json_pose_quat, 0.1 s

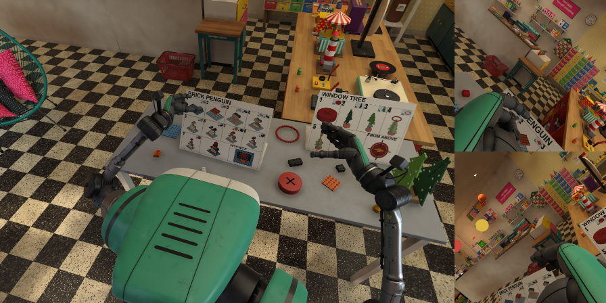R 492 -117 441, -9 99 -11, 99 10 10, 96, tips 15 -12 123, 21 106 124, 4 106 125, -13 107 122, -28 104 102. L 487 345 374, 86 -42 -27, -43 -90 4, 50, tips 15 -2 124, 15 -92 125, 6 -43 74, -10 -40 66, -21 -39 60. Base. Camera -48 -156 929, 55 36 -75, 55 -83 1
{"right": {"position": [0.492, -0.117, 0.441], "rotation": [0.472, -0.474, -0.574, -0.473], "gripper": 0.096, "thumb": [0.015, -0.012, 0.123], "index": [0.021, 0.106, 0.124], "middle": [0.004, 0.106, 0.125], "ring": [-0.013, 0.107, 0.122], "little": [-0.028, 0.104, 0.102]}, "left": {"position": [0.487, 0.345, 0.374], "rotation": [0.149, 0.781, -0.164, 0.583], "gripper": 0.050, "thumb": [0.015, -0.002, 0.124], "index": [0.015, -0.092, 0.125], "middle": [0.006, -0.043, 0.074], "ring": [-0.010, -0.040, 0.066], "little": [-0.021, -0.039, 0.060]}, "base": [0.000, 0.000, 0.000]}

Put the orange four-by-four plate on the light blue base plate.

{"left": {"position": [0.510, 0.313, 0.337], "rotation": [0.176, 0.788, -0.222, 0.547], "gripper": 0.051}}
